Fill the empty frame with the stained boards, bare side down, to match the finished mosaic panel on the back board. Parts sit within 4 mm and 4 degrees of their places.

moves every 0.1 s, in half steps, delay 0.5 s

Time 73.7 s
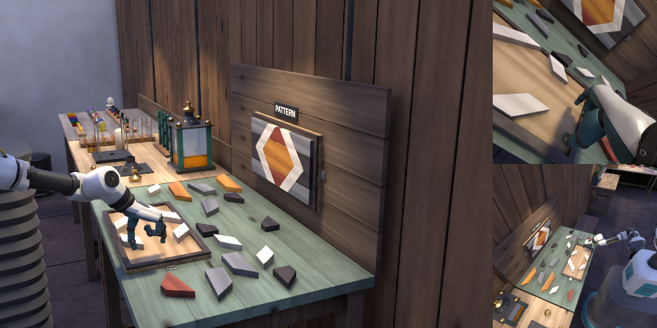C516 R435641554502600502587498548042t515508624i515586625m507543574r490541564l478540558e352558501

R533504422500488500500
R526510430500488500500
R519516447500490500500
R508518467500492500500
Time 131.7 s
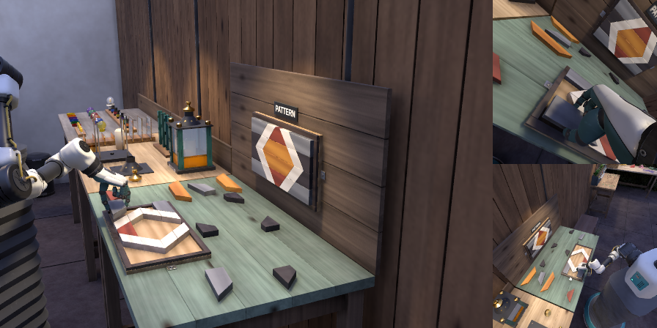C516 R392639629503600502592497539029t515516624i515574625m506545563r490542556l478541551e348593540

hold
R498500501500498500500
R498506501
R498510501498498501500
R498512504
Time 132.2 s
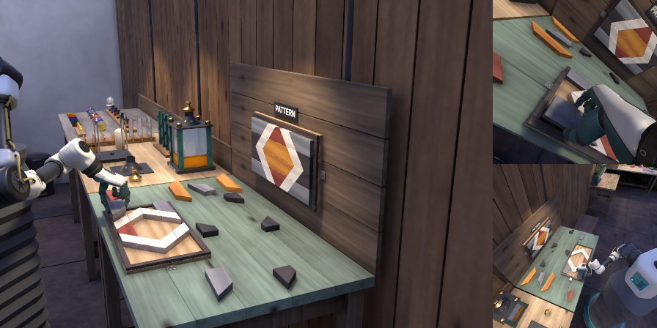C516 R391640630503600502592497539029t515516624i515574625m506545563r490542556l478541551e346595541

R501510504
R502510503
R501510502
R498512501
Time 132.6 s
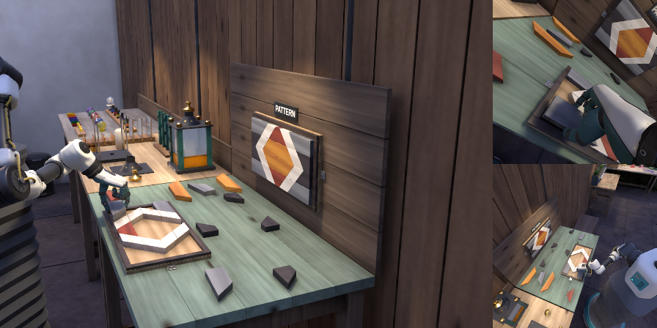C516 R391641629502600501591497540029t515516624i515574625m506545563r490542556l478541551e346594541

R497510502
R497506502
R498502504
hold
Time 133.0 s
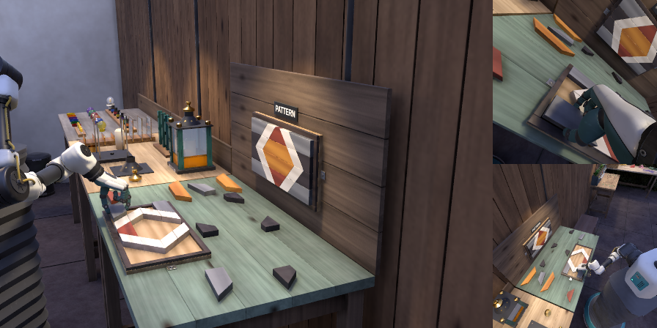C516 R392644630502600501591498541029t515516624i515574625m506545563r490542556l478541551e345595542

hold
hold
Rt500512498i501489498
Rt501500500i500499500
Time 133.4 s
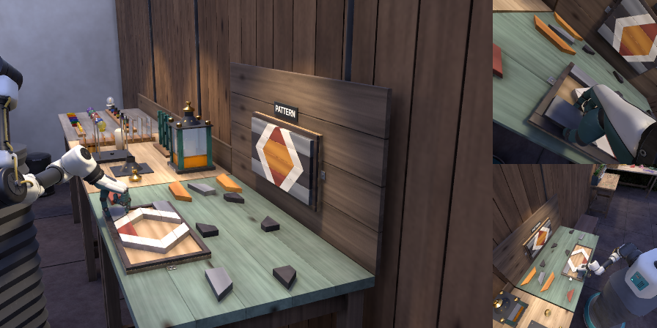C516 R392646629502600501591498541029t515516624i515574625m506545563r490542556l478541551e344596542

Rt500498500i500502500
R497494502t500496500i500504500
R499482506t499491500i500511500m500499503r500499502l500499501
R503472510t499493500m500500506r500499506l500498505
R512470523t500497500i500506500m500499507r500499505
R521476539m500500506
R533484563500502500500m500500505r500500502l501500502
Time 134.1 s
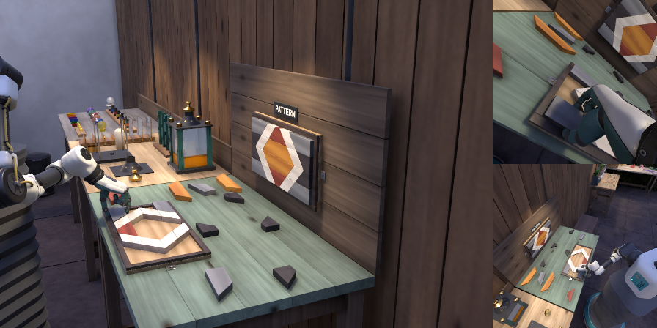C516 R392646630502600501591498541032t516513624i515576625m506545563r490542556l478541551e344596542

R542492578
R548496591500502500500m500500502r500500502l500500502
R551498594499502498500r499500502l500500502
R552498596
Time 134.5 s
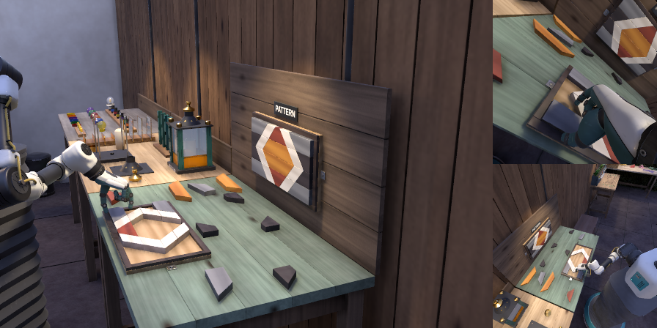C516 R393641632502600501591498541043t515507624i515586625m506544570r491541561l478539555e348597545

R551498594502502499500r500500502l500500502
R551496591502504499500
R552496593
R552496593
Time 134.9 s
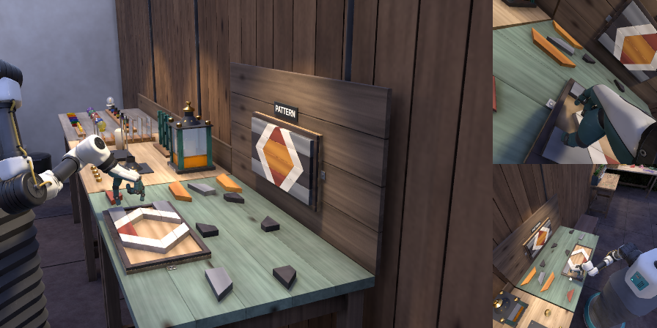C516 R402640647502600501592498540043t515507624i515586625m506544574r491541563l479539557e350607565

R552496593500502500500
R552496593
R551496591
R545502583500502497500
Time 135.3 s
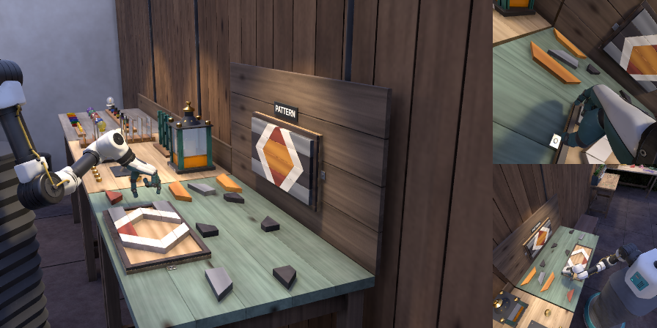C516 R412640666502600501593497538043t515507624i515586625m506544574r490541565l478539559e353611589

R541506574
R528514556502502499500
R518518536502502499500
R509514516
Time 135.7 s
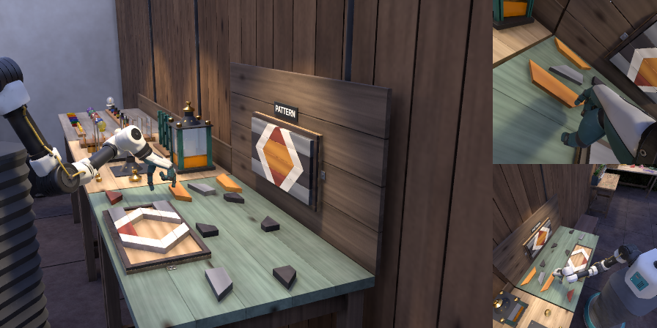C516 R423640684502600501593498537043t515507624i515586625m506544574r490541565l478539560e357607610

hold
R497496500
hold
hold
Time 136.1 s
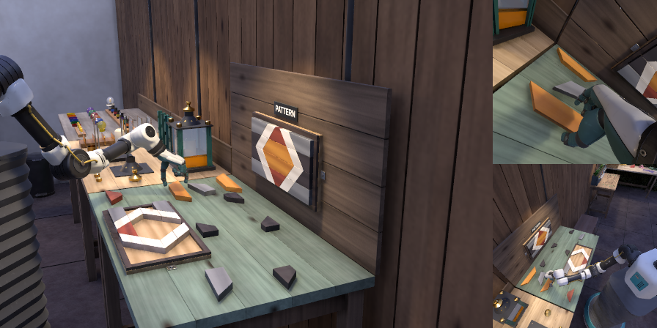C516 R431642698502600501593498536043t515508624i515586625m506544574r490541565l478539560e360601624

hold
hold
R499494496
hold
